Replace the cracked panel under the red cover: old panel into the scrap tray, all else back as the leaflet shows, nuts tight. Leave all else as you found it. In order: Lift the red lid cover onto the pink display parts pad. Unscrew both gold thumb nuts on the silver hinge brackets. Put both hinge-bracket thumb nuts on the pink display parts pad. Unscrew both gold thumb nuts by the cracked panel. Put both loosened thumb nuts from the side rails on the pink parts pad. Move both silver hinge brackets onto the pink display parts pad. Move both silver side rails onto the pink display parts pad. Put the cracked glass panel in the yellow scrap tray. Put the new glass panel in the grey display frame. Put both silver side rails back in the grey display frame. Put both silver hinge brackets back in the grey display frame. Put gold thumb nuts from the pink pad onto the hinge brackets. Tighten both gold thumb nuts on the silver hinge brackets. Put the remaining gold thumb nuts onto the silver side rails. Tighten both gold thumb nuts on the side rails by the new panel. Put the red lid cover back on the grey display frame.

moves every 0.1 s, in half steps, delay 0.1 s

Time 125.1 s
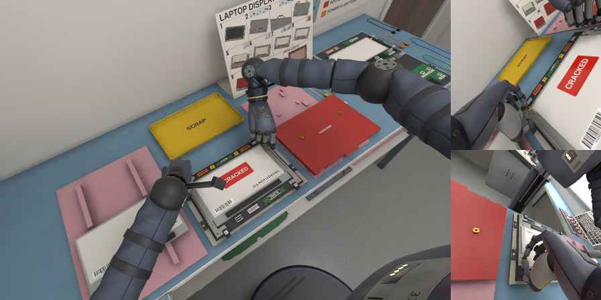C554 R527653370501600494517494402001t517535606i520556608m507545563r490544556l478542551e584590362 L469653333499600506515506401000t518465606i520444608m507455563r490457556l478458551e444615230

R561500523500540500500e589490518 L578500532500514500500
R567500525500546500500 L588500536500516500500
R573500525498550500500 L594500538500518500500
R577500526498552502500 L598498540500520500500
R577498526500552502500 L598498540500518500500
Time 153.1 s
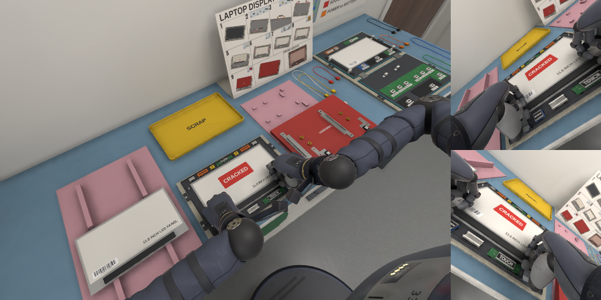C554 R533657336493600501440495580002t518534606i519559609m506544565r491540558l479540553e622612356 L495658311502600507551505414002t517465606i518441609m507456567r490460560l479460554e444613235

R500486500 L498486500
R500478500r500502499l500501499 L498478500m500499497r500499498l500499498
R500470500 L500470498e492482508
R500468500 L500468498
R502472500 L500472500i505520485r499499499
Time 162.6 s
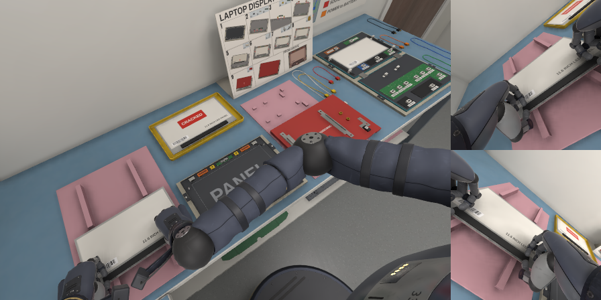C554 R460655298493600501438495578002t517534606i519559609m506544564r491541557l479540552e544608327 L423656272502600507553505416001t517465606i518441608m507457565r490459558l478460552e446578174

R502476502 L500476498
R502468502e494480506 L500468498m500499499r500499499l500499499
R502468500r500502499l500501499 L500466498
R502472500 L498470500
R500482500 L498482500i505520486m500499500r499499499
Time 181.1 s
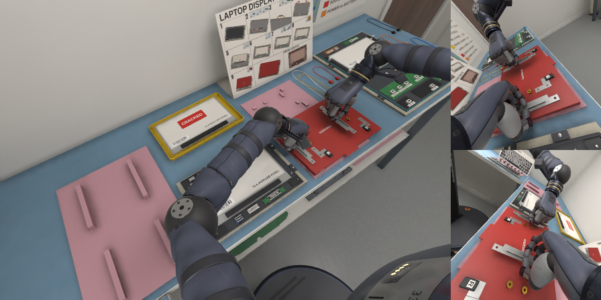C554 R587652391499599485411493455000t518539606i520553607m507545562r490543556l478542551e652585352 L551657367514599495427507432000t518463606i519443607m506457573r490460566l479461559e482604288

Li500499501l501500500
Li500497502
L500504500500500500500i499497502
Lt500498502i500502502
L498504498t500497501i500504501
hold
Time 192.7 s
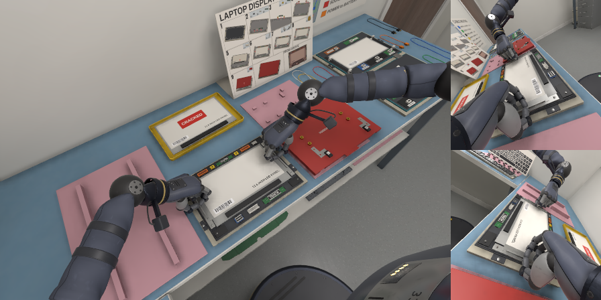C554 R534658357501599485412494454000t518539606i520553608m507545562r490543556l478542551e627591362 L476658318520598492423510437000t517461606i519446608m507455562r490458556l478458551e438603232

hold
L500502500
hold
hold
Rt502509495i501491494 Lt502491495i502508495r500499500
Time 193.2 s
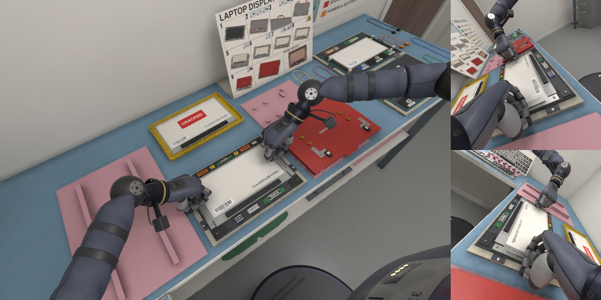C554 R534658357501599485412494454000t518539606i520553608m507545562r490543556l478542551e627591362 L476658318520598492423510437000t517461606i519446608m507455562r490458556l478458551e438603232

Rt500503498i500497498 Lt501497498i501503498
Rt499499500i499501500 Lt500501500i500499500r500501500
Rt499497500i497502500 L500500500500502500500t499503500i498498500r500501500
R500498500t500496500i499504500 L500496500t500504500i499496500
R500494500t500495500i499505500 L500492500500500500500t500505501i499496500
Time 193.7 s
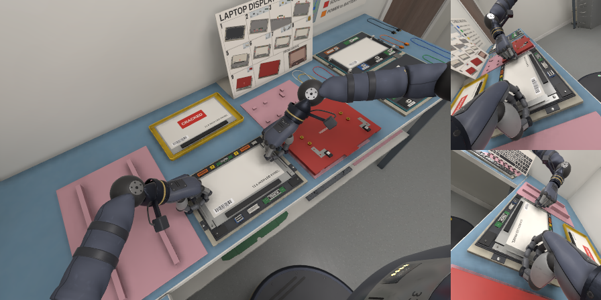C554 R534658357502599485411495454000t518538606i520555607m507545562r490543556l478542551e627591362 L476658318519598492423510437000t518462606i519445608m507455562r490458556l478458551e438603232

R500486500t500492501i499511500m500499505r500498504l500499504 L500486500t500508501i499491500m500501505r500500503l500502504
R498478502t499494502i498508501m500499506r500499503l500499503 L498480502m500502507r500501503l500501503
R488476511502500498500t499496500i499505500m500501507r500498507l501498506 L495476514498498506500m500501508r500501507l501502506
R479476519504500496500t499499500m500500506l500500503 L489478527497498512500m500500506l501501503
R475480523504500494500m500500505r500500504l500500503 L487482533497498514500m500500505l500500502
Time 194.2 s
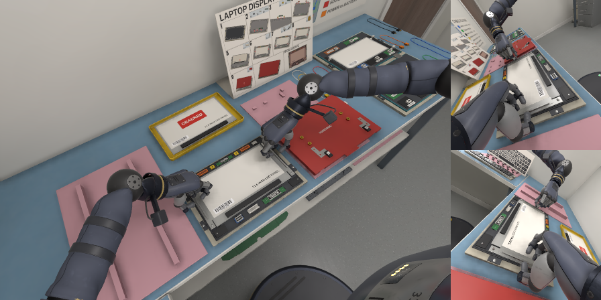C554 R532654359502599486411496454010t518530607i518565608m507544569r490541561l478540556e626589363 L475653320516598491423507436009t518470607i518435608m507457570r490459561l478460555e438601233

R479484523504500494500m500499504r500500502l500500502 L487486531499498514500r500500502l500500502
R487490513r500500502 L493492516498500510500r500500502l500501502
R496496504502500498500 L498496504r500500502l501501503
Rr500500502l500500501
R500500498 Lr500500501
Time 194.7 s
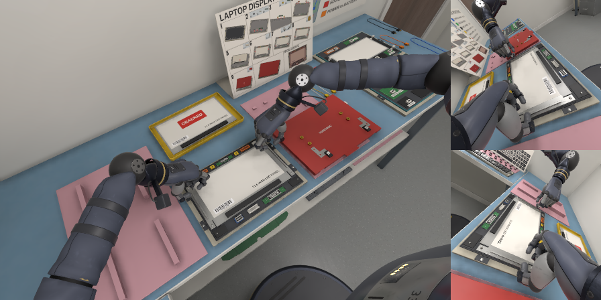C554 R529651363506599489411500454009t517530607i518565607m507543574r490541565l478540558e621587364 L472651325508599489423499436010t518471607i518435608m507457574r490459565l479461559e438598239

hold
Rl501499501
R500500500 L500500500
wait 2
R504474502e504480502 L506474502
R514452505 L516452507
R545460516502502502500 L551458522502498502500
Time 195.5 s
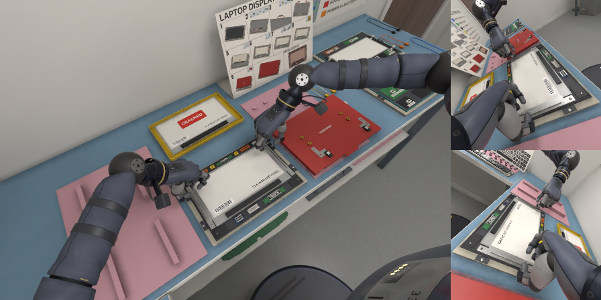C554 R529649363506599488411500454009t517530607i518565607m507543574r490541566l479539560e621586364 L473649325508599489423500436010t518471607i518435608m507457574r490460566l479461559e438597239

R575484525502502502500 L590484536502498502500e512494545
R594498536504502502500 L616498549504498504500e521496563
R602504539504502502500 L625502552504498504500e529498573
R604506539504502502500 L627504552504498504500
R604506537504502502500 L625504552504496504500
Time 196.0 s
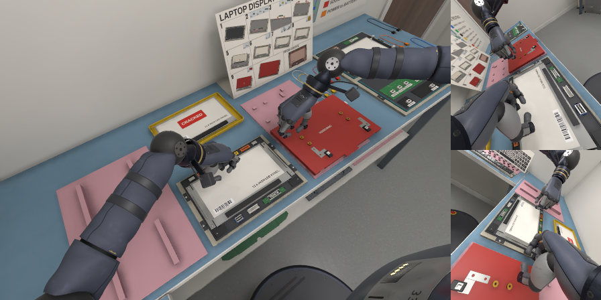C554 R549644370504600492410500456009t517530607i518565607m507543574r490541566l479539560e639582360 L497644336506599492424499435010t518471607i518435608m507457574r490460566l479461560e443595253

R604504537504502502500 L627504552506496502500
R604504539504502502500 L627504552506498502500
R604506539504502502500 L627506552504498504500e574498583
R604506537504502502500 L625504554504496504500e584492582
R602504537504502502500 L625504554506496504500e594492578
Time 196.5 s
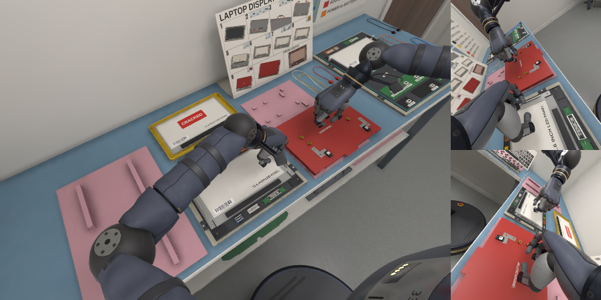C554 R574645380502600495410500457009t517530607i518565607m507543574r490541566l479539560e657581349 L528645348504600495426500433010t518471607i518435608m507457574r490460566l479461560e460596276

R602504537504502500500 L623506552
R594506534504502500500 L612506549504498502500
R579508528 L598508542506496504500
R553518520502502500500 L565516527
R529524511 L535524514
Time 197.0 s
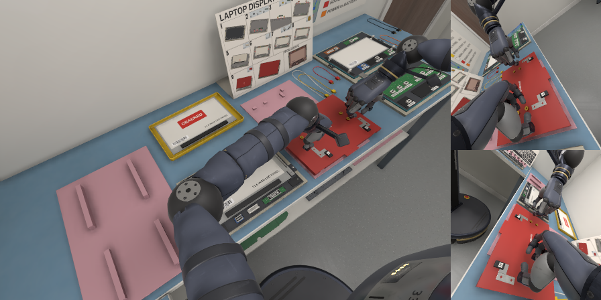C554 R602647390500600499409500459009t517530607i518565607m507543574r490541566l479539560e666579341 L561647362501600498428499431010t518471607i518435608m507457574r490460566l479461560e487595293

R510516506 L510520508
hold
R498500498
R500500498
hold
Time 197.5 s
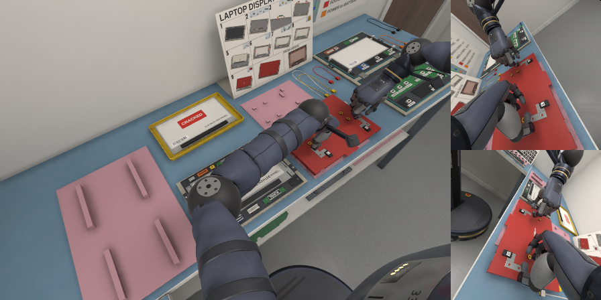C554 R607651392500600500409500460009t517530607i518565607m507543574r490541566l479539560e666580341 L568651366500600500428500430010t518471607i518435608m507457574r490460566l479461560e492597295

hold
hold
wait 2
R503506488500494500500 L510506490500506500500
R509512474500486500500 L519512481500514500500
R513514467500484500500 L525514477500518500500
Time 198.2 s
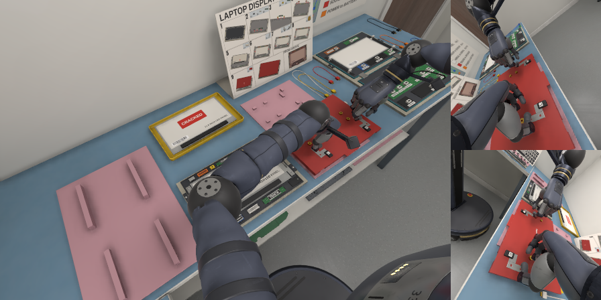C554 R608652390500600500410500457009t517530607i518565607m507543574r490541566l479539560e666579341 L569652364500600500426500433010t518471607i518435608m507457574r490460566l479461560e492597295

R515514467500484500500 L525514477500516500500e506504500
R511516473500486500500 L519518481500512500500
R505518482500490500500 L511520487500510500500
R502518492 L506516494
R500514498 L502514498
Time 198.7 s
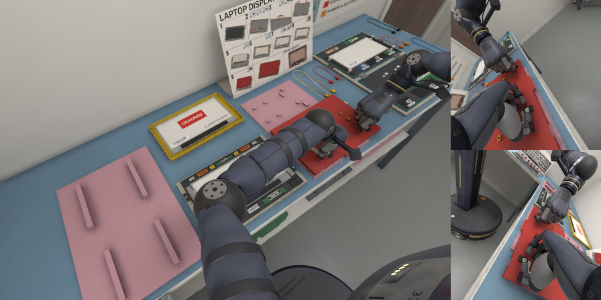C554 R611656383500600500416500446009t517530607i518565607m507543574r490541566l479539560e668579339 L574656359500600500418500442010t518471607i518435608m507457574r490460566l479461560e494600294

R500510500 L500510498
R500508500 L500508498
hold
hold
Rt500504500i500496501 Lt500496500i500504501
Rt500505500 Lt500495500
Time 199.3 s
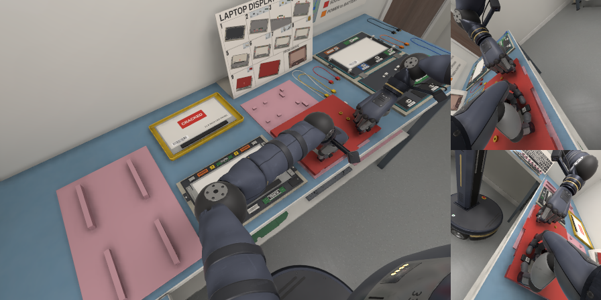C554 R611658383500600500416500446009t517530607i518565607m507543574r490541566l479539560e668580339 L574658359500600500418500442010t518471607i518435607m507457574r490460566l479461560e495601294

Ri500495501 Li500505501
Ri500495500 Li501505500
Rt501500500i501495500 Li501505500
Rt500499499i500498499r500500499 Lt500502499i500501499
Rt501502497i501496497m500500497r500500497l500500498 Lt500499498i500503498m500500499r500500498l500500499
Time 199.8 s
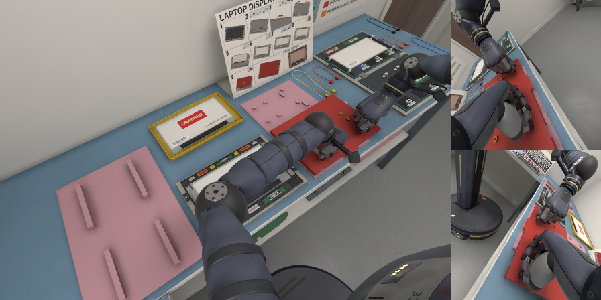C554 R611658383500600500416500446003t517534607i518560608m507543574r490541566l479539560e668580339 L575658359500600500418500442003t517467607i518441608m507457574r490460566l479461560e495601294

Rt500506496i501495496l501500497 Lt501495497i501505497m500500497r500500497l500500497
Rt501506497m500500497r500500497 Lt501494497l501500497
R500498500t500507498i501493498m500500497r500500497l501501497 L498498500t501493497i501507497m500500497r500500497
R500494500m500500497r500500497 L500496500m500500497r500500497l501499497
R500492500i501493497m500500497r500500497l500500498 L500492500m500500497
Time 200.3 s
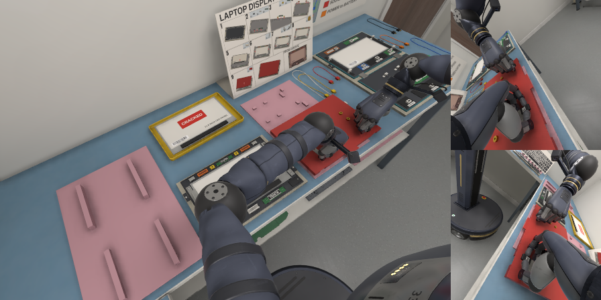C554 R611658383500600500416500446002t518534606i518559607m507544570r490541563l479539557e668580339 L574658359500600500418500442002t518466606i519441607m507457571r490460563l479461557e495601294

R498490498t501508496m500500497r500500497l500500498 L500490500m500500497r500500497
R498488498 L500488500m500500497r500500497l500500498
R500486500m500500497r500501497l500501498 L500486500
R500482500 L500482500m500500497r500499497l500500498
R500480500 L500480500
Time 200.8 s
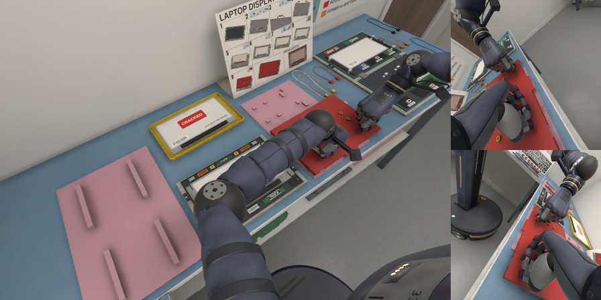C554 R611656383500600500416500446002t518534606i518559608m507544566r490541559l479540553e668579339 L574656359500600500418500442002t518466606i518441608m507456566r491460559l479460553e494600294

R500488498m500501498r499501498l500501499 L500486498
R500496498 Lm500499498r499499499l500499499
hold
hold
R488486491 L483486489
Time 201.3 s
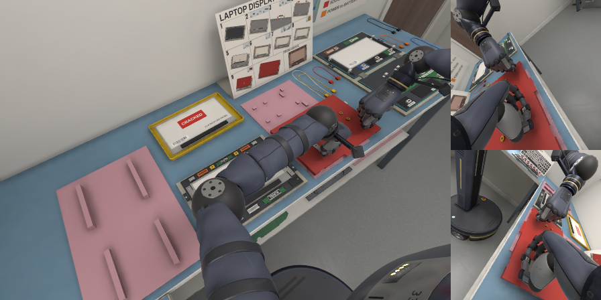C554 R611653383500600500416500446003t518534606i518559608m507545563r490542556l478541552e669579338 L574653359500600500418500442003t518466606i518441608m507456563r490458556l479459551e494599295

R471474477 L465474474m500499500r500499499l500499500
R448478458 L438480453500502500500e423488474
R429490443500498500500 L417492436498502498500e402494456
R419498438498498500500 L403498426498502498500e393500441
R415500434 L398500423e395500429
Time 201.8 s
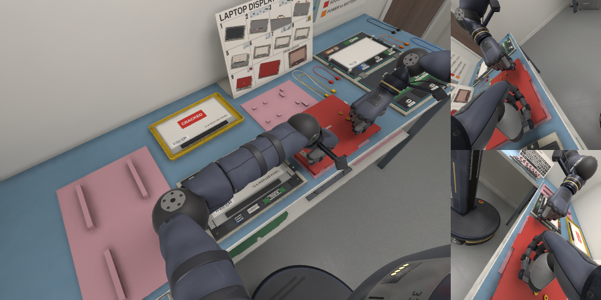C554 R598649373501600500416500445003t518534606i518559608m507545563r490542556l478541552e670578337 L559649348501600500418501443003t518466606i518441608m507455563r490457556l478458551e478597289

R415500432498498500500 L398502421498504498500e400500419
R415500432 L398502419e406496410
R415500432e469508531 L396500419496502498500
R415500432498498500500e462506536 L396500419496502500500
R415498434 L396502421498504500500
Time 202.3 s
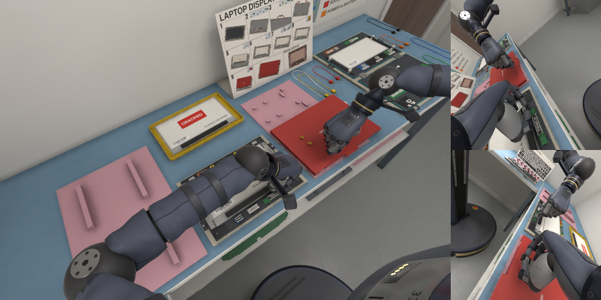C554 R575649355501600499417500444003t518534606i518559608m507545563r490542556l478541552e664580343 L531649326502600500417501445003t518466606i518441608m507455563r490457556l478458551e451596266

R415500432 L398502421
R417500432498498500500 L398502421496502498500
R419500434 L400502422496502498500
R425504441 L409506430498504498500
R438510451498500502500e437508531 L425510441
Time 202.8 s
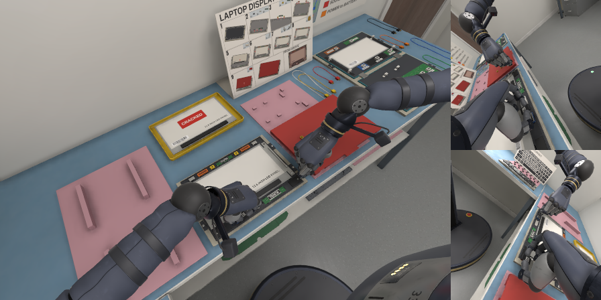C554 R551649337502600497418500443003t518534606i518559608m507545563r490542556l478541552e648584355 L504649305503600499416502446003t518466606i518441608m507455563r490457556l478458551e436594234

R463522470e457510518 L454524464e496494448
R485530489 L479532485
R498524498 L494522498
L500508500
hold
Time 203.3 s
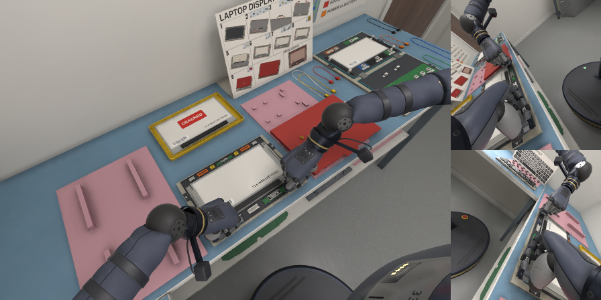C554 R544655332501600496418499443003t518534606i518559608m507545563r490542556l478541552e638588359 L495655299503600498415502447003t518466606i518441608m507455563r490457556l478458551e435593221

L500500498
hold
hold
hold
R500500500 L500500500
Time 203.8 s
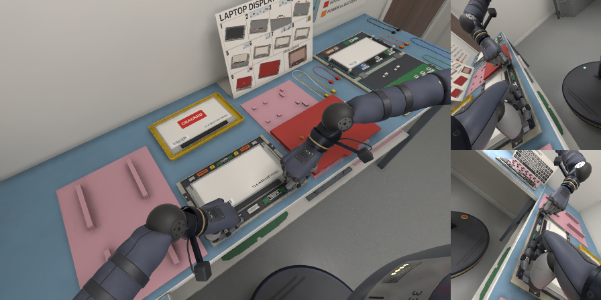C554 R544655332501600496418499443003t518534606i518559608m507545563r490542556l478541552e638588359 L495655299503600498415502447003t518466606i518441608m507455563r490457556l478458551e435593221

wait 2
R500502500 L500502500
R500504500
R500504500 L500504500
R500504500 L500504500
R500504500 L500504500
R500504500t501507497i502492496r500501499l500501499 L500504500
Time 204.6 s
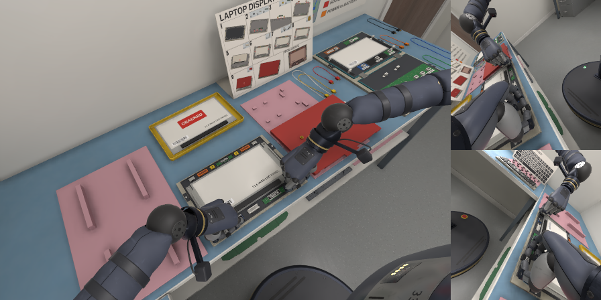C554 R544656332501600496418499443003t518534606i518559608m507545563r490542556l478541552e638588359 L495656299503600498415502447003t518466606i518441608m507455563r490457556l478458551e435594221

R500504500 L500504500
R502504498 L500504500
R502504498 L500504500
R500504500 L500504500
R500504500 L500506500
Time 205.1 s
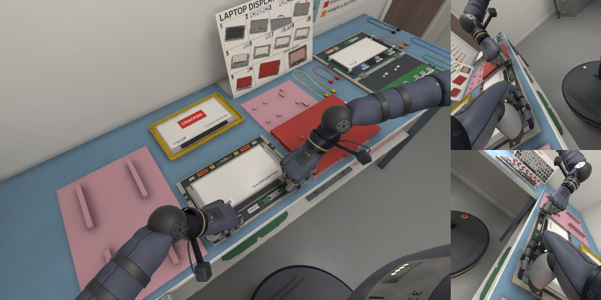C554 R544657332501600496418499443003t518534606i519558608m507545563r490543555l478542551e638589359 L495657299503600498415502447003t518466606i518441608m507455563r490457556l478458551e435594221

R500504500
L500502500
hold
hold
hold
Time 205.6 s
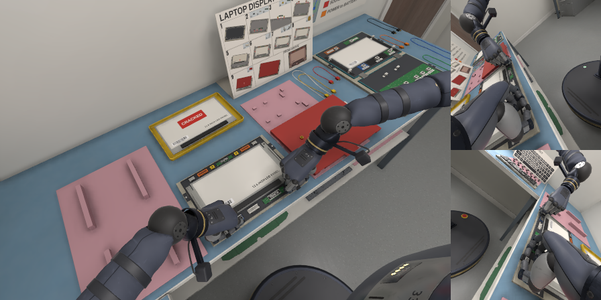C554 R544658332501600496418499443003t518534606i519558608m507545563r490543555l478542551e638589359 L495658299503600498415502447003t518466606i518441608m507455563r490457556l478458551e435594221

Rt500506498i500495497 Lt500495498i501506498
Rt500502499i500498499 Lt500498499i500502499
Rt500499500i500501500 Lt500501500i500499500
Rt500497500i500502500 L500500500500502500500t500503500i500498499
R500496500t500496500i500504500 L500496500t500504501i499496500
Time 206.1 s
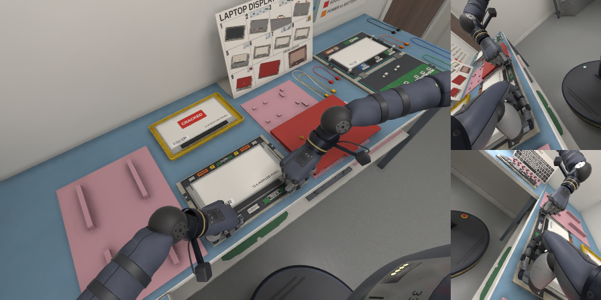C554 R544658332501600496418499443004t518533607i519559608m507545563r490543555l478542551e638589359 L495658299503600498415502448004t518467606i518441608m507455563r490457556l478458551e435594221

R500492500t500496501 L500490500500500500500t500503500i500497500
R500484500t500499500i500503500m500499504r500499502l500499501 L498484500500498500500t500501500i500497500m500501504r500502502l500501501
R498478504500504500500i499502500m500499507r500498506l501497503 L496478502500494502500m500501506r500502506l500501503
R491478518502514500500m500498507r500499505l501498506 L487478515500486502500r500500505l501503504
R485480533504522500500m499500506r500499507l501499503 L475480527502478504500m499500506r500501504l501502505
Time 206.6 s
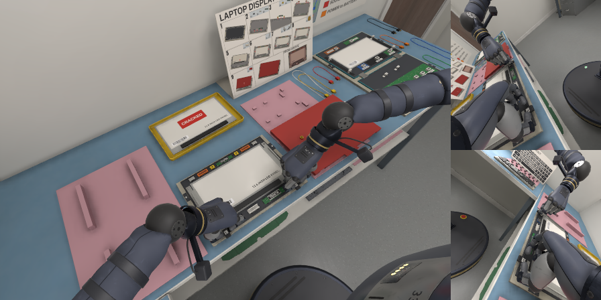C554 R544654333501600497416499445009t518530607i518563608m507543568r490541559l478540553e638588359 L494654299502600498416501445009t518470606i518437607m507456567r490459559l478459553e435593221

R484482537506524502500m499500504l500500502 L471484529502474504500m499500505r500500502l500500503
R485486533504522502500m500501503r500499504l500500502 L473486525502476504500m500501505r500500502l500500503
R491492518502512500500r500500502 L485492515502484502500r500500502l500500503
Rm500500501r500500502 Lr500500502
R500500500m500500501l500500502 L500500500r500500502
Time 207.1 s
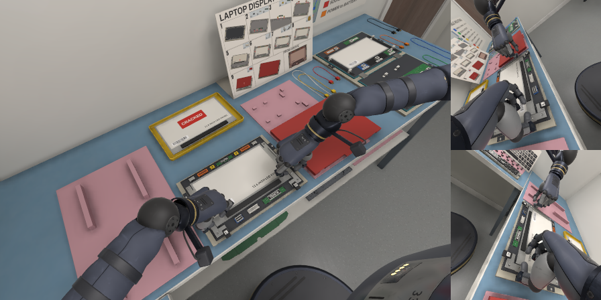C554 R541650340500600500408500460009t518530607i518564608m507544573r490540565l478540557e639586359 L488651305500600500428500430008t518470606i518436607m507457574r490459563l478461558e434591220

Lr500500502
hold
Rl501500501
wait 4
R502474504500502500500 L504474504
R509452512 L511452512
R528462535500506502500 L536462538500496500500e500486552
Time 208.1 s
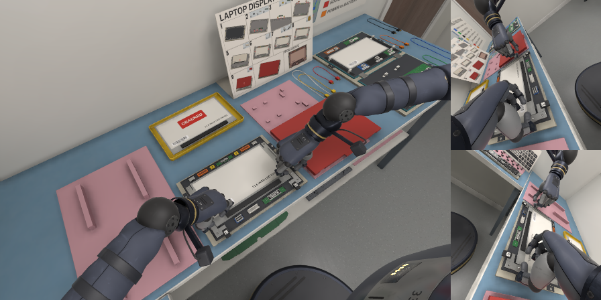C554 R541649340500600500408500460009t518530607i518564608m506543574r490540566l479540559e639585359 L489649306500600500428500430008t518470606i518436607m507457574r490459566l478461559e434590221

R549486560500510502500e553482476 L561484569500490500500e508498590
R564500579498512502500 L578498590502488500500e521510613
R568506587498512502500 L585504598502486498500e533518619
R570508587500512502500 L587506600502486498500e546516622
R568506587500514502500 L589506598504486500500
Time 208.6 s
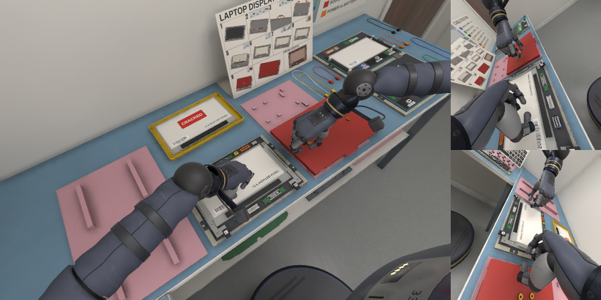C554 R554644357498600499405498468009t518530607i518564608m506543574r490540566l479540559e653581352 L505644324501600500434501425008t518470606i518436607m507457574r490459566l478461559e438591244

R570506587500514502500 L589506600504486500500
R570508589500514502500 L589508600504486498500
R570508589500514502500 L587508600504486498500
R570508587500512500500 L587508600504486500500e590508590
R568506587500512502500 L587506600504486500500e598500584
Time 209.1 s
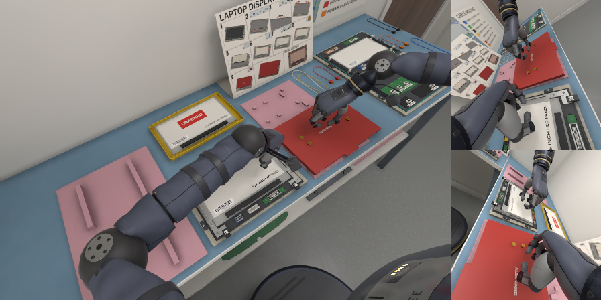C554 R573646381496600500402496481009t518530607i518564608m506543574r490540566l479540559e661580346 L529646352502600502444503417008t518470606i518436607m507457574r490459566l478461559e458595274

R566506585500514502500 L587506598504486498500
R562510577500512500500 L578510590504486498500
R551514564500510500500 L566514575504488500500
R532524541 L540524548504492500500
R515532517500504500500 L517532523
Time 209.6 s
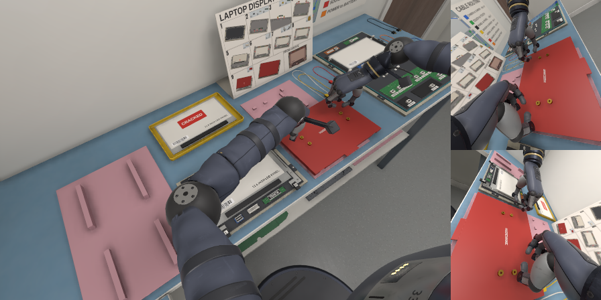C554 R589648401494600500401494491009t518530607i518564608m506543574r490540566l479540559e661582346 L550648374503600504454505411008t518470606i518436607m507457574r490459566l478461559e486597293

R502520506 L502524508
R500506500
hold
hold
hold
